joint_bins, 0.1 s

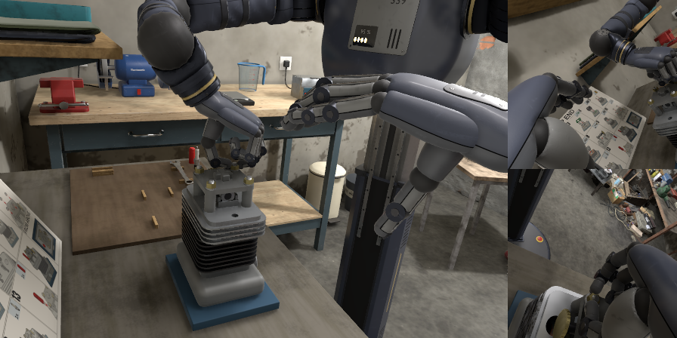R joints 78 25 -88 80 117 -85 -92, 467 -51 1054, -1 0 -100, -81 59 0, 1, tips 17 36 106, 19 59 108, 7 43 69, -10 40 61, -21 39 56. L joints 51 36 -27 64 120 -87 -74, 593 196 1166, 3 -65 -76, -4 76 -65, 96, tips 15 12 123, 21 -106 124, 4 -107 125, -13 -107 121, -28 -103 103. Torso joints 841. Base. Camera 895 335 1286, -72 -58 -36, -65 76 7

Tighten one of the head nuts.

126 134 129 135 126 139 143 0 129 129 127 128 128 128 128 128 127 128 128 128 128 128 128 128 128 128 127 128 128 128 255 128 128 128 128 128 128 128 128 128 128 128 128 128 128 128 128 128 128 128
